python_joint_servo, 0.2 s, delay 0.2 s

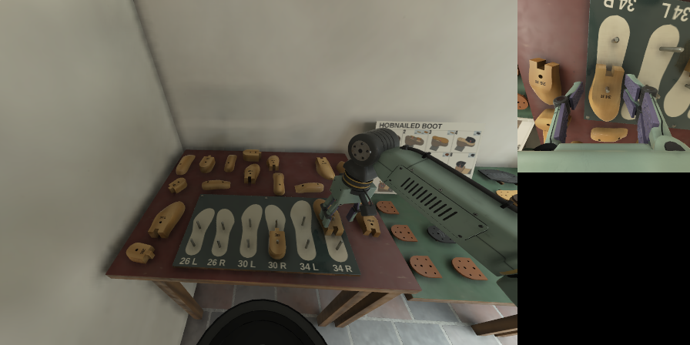R joints 95 100 -76 121 106 -97 20, 560 -219 907, 0 0 -100, -13 99 0, 68. Torso joints 613. Base. Camera 240 3 1351, 76 3 -65, 4 -100 0
arm.servo_j([1.659, 1.744, -1.328, 2.105, 1.846, -1.688, 0.356])
arm.gripper.move(0.068)
torso.move(0.613)
base.move(0.000, 0.000, 0.000)

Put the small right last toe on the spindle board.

arm.servo_j([1.699, 1.760, -1.327, 1.879, 1.831, -1.740, 0.210])
